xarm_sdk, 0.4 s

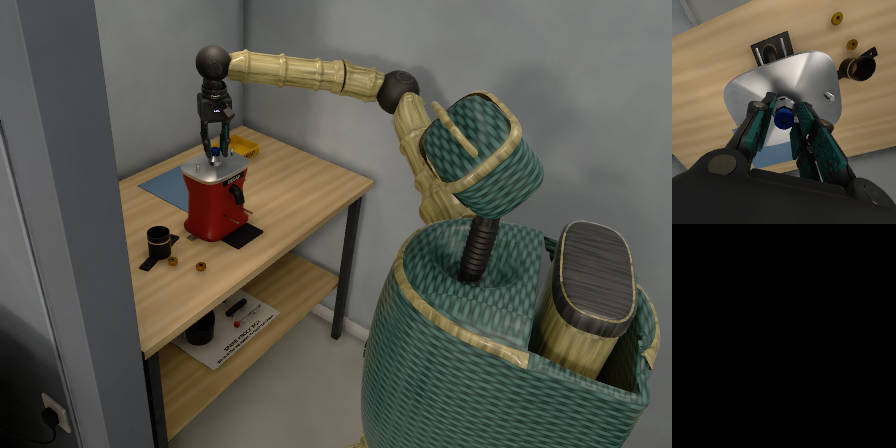R 776 -383 250, 0 0 -100, 75 66 0, 30. Base. Camera 58 809 991, 24 -79 -57, -93 -35 10
arm.set_servo_cartesian([775.7, -383.4, 250.2, -180.0, -0.1, 131.7])
arm.set_gripper_position(224)
base.move(0.0, 0.0, 0.0)

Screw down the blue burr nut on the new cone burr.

arm.set_servo_cartesian([775.8, -383.6, 250.5, -180.0, -0.1, 135.3])
arm.set_gripper_position(111)
